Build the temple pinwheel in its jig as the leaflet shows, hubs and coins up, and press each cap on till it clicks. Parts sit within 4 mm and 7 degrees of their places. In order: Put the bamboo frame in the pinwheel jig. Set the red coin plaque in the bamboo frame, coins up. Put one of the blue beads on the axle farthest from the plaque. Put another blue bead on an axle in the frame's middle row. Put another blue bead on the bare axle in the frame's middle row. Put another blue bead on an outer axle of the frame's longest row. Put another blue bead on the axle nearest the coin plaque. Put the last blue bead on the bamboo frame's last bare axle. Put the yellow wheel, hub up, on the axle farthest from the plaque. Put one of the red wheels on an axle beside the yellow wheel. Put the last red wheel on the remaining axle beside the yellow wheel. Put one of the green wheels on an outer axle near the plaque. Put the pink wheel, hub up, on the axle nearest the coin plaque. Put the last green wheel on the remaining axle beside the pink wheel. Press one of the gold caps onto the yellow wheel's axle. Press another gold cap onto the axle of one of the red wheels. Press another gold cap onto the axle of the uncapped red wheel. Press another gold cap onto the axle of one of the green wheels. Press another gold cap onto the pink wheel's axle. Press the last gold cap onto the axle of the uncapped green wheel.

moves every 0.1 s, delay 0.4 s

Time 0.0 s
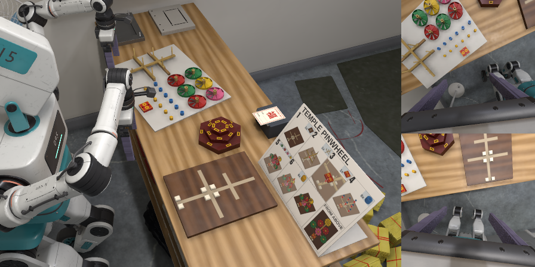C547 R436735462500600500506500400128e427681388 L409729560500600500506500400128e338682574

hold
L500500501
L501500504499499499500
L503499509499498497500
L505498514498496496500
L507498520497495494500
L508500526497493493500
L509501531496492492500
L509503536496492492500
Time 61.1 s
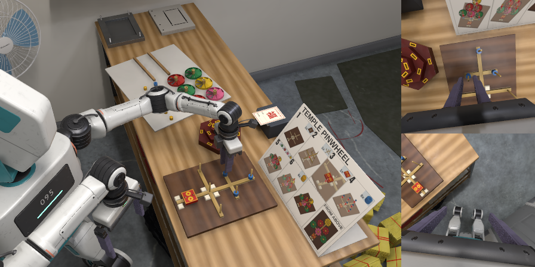C547 R442735379500600500456500410128e397680320 L516772467500600500536500407030e456727507

L473501549
L473501548
L474501548
L473502549
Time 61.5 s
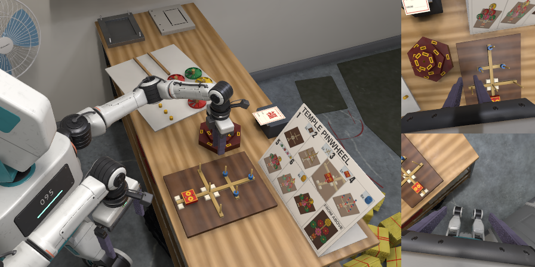C547 R442735379500600500456500410128e397680320 L508763481500600500536500407033e448723517

L473502549
L473501549e463490513
L474501548e465493510
L474501548e465495508
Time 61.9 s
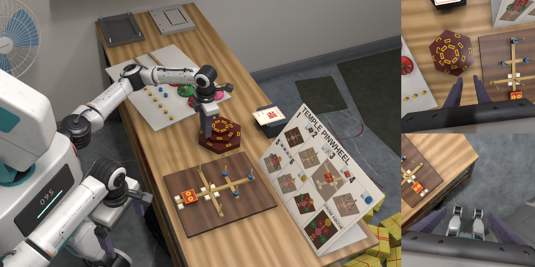C547 R442735379500600500456500410128e397680320 L497764503500600500536500407033e430719530

L473500549500500500500
L473501549
L473501549
L474501549
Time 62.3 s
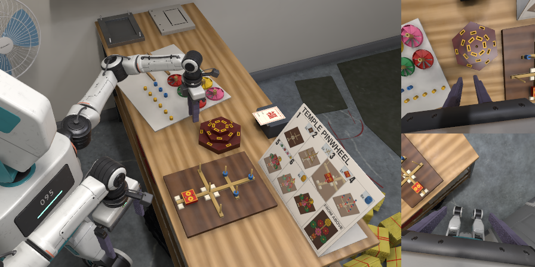C547 R442735379500600500456500410128e397680320 L485764524500600500536500407033e413714537

L474502549
L473503548
L473505547
L476509544
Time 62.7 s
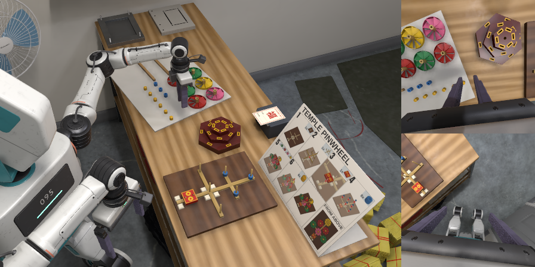C547 R442735379500600500456500410128e397680320 L473765546500600500536499407033e400711538

L479515539
L483524532
L487530525
L493527515
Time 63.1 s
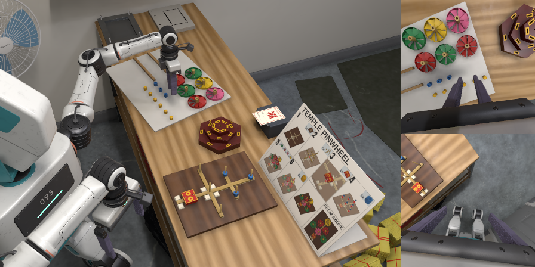C547 R442735379500600500456500410128e397680320 L462766567500600499536499407033e394710539

L498520506
L500511501
hold
L500500500
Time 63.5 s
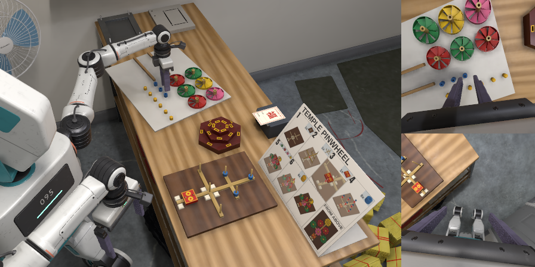C547 R442735379500600500456500410128e397680320 L454776582500600499536499407033e393713539

hold
hold
L500503500
L500508500
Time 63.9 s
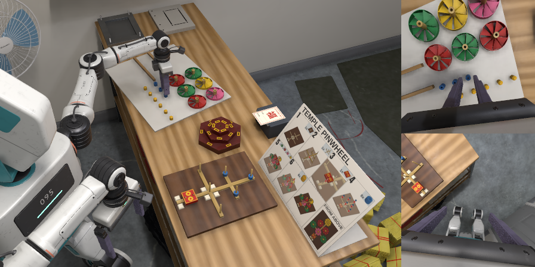C547 R442735379500600500456500410128e397680320 L453781583500600500536500407033e393714539

L500512500
L500515500
L500513500
L500509500
L500505500
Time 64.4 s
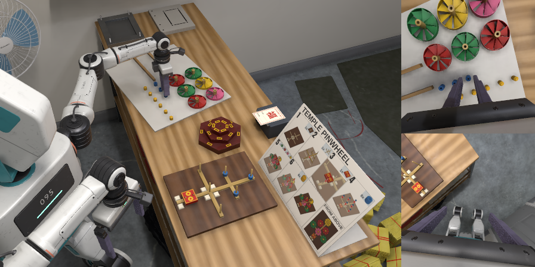C547 R442735379500600500456500410128e397680320 L453784583500600500536500407033e393715539

hold
hold
L500499500500500500467
hold
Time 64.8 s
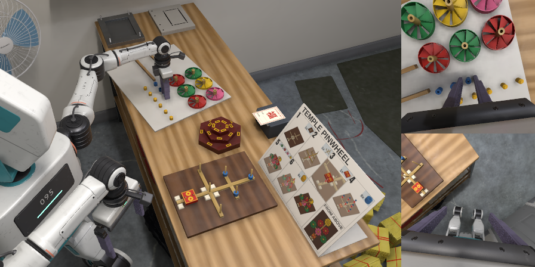C547 R442735379500600500456500410128e397680320 L453789583500600500536500407033e393716539

L500500500
hold
hold
hold
hold
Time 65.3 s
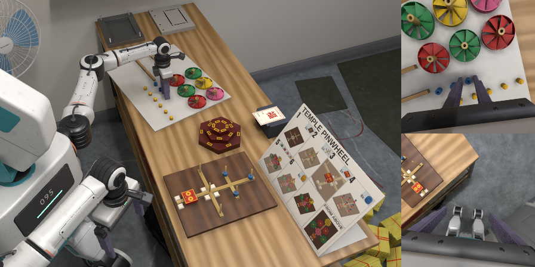C547 R442735379500600500456500410128e397680320 L453789583500600500536500407033e393717539

hold
L500492500
L500482500
L500468499
L501457495e499492499
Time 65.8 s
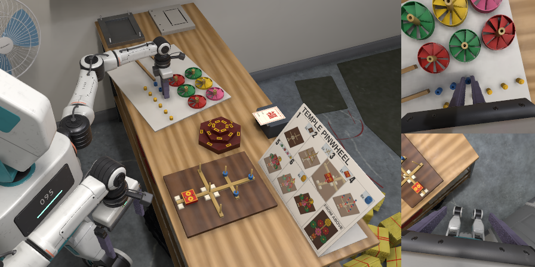C547 R442735379500600500456500410128e397680320 L453789583500600500536500407016e393717539

L505455485e499491499
L510460473
L514473461
L516486454
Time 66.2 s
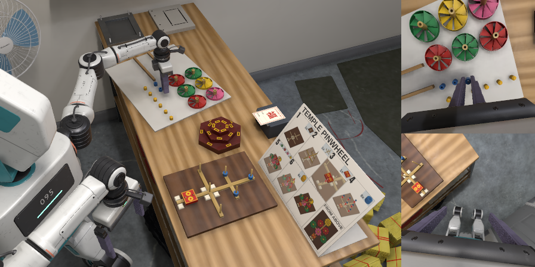C547 R442735379500600500456500410128e397680320 L454778583500600500536500407016e393714539

L518495450
L519499449
L520500448
L519501448
